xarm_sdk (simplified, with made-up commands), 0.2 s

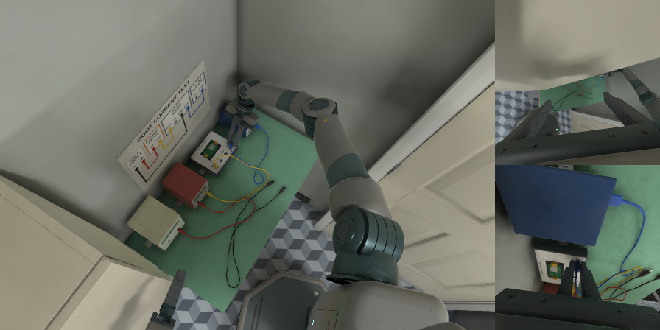R 463 -669 64, 18 44 -88, -94 34 -2, 15. L 452 -47 480, 7 -65 -76, -21 -75 62, 128. Base. Camera 300 -71 1311, 6 -38 -92, -98 -22 3
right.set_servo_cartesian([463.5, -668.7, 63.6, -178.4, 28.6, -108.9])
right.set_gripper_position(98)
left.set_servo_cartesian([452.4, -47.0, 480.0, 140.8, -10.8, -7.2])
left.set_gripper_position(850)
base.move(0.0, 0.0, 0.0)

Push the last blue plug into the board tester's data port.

right.set_servo_cartesian([463.4, -668.3, 63.0, -178.4, 28.6, -108.9])
right.set_gripper_position(198)
left.set_servo_cartesian([452.4, -46.9, 479.6, 140.7, -10.8, -7.2])
